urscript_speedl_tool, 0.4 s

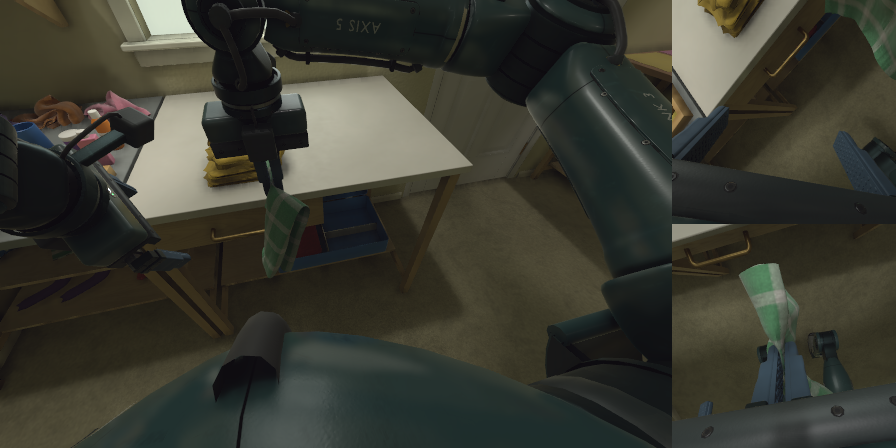R -93 248 296, -1 100 5, 97 0 23, 5. L -245 257 225, -12 85 51, 65 45 -61, 110. Base. Head -14 48. Camera 1224, 0 75 66, 100 0 0

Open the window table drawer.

speedl(in_tool([0.014, 0.062, 0.007, 0.00, 0.00, -0.02]), a=5) # right
rq_move(250) # right
speedl(in_tool([-0.007, 0.027, 0.108, 0.18, 0.05, 0.38]), a=5) # left
rq_move(32) # left
set_base([0.000, 0.000, 0.000])
set_head([0.00, 0.00])
